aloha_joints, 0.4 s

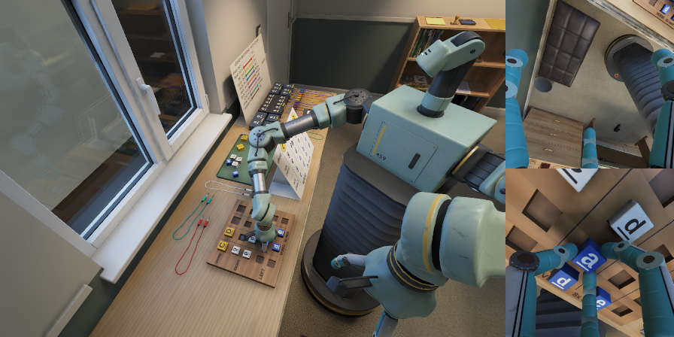R joints 71 33 -104 87 -127 76 -11, 496 -190 843, -1 2 -100, -66 -75 -1, 32, tips 0 -25 146, 21 11 146, -21 12 146. L joints 126 25 -107 63 -109 131 -101, 560 209 1352, 0 0 -100, 0 -100 0, 142, tips 0 82 147, 71 -41 147, -71 -41 147. Torso joints 491. Base. Camera 776 196 1820, -37 -58 -73, -81 59 -6
[2.194, 0.442, -1.862, 1.100, -1.902, 2.287, -1.765, 1.00, 0.000, 0.082, 0.147, 0.071, -0.041, 0.147, -0.071, -0.041, 0.147, 1.242, 0.584, -1.821, 1.526, -2.214, 1.329, -0.189, 0.23, 0.000, -0.025, 0.146, 0.021, 0.011, 0.146, -0.021, 0.012, 0.146, 0.491, 0.000, 0.000, 0.000]

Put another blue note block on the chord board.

[2.194, 0.442, -1.862, 1.100, -1.902, 2.287, -1.765, 1.00, 0.000, 0.082, 0.147, 0.071, -0.041, 0.147, -0.071, -0.041, 0.147, 1.242, 0.585, -1.821, 1.528, -2.215, 1.328, -0.188, 0.28, 0.000, -0.029, 0.147, 0.025, 0.014, 0.147, -0.025, 0.014, 0.147, 0.491, 0.000, 0.000, 0.000]
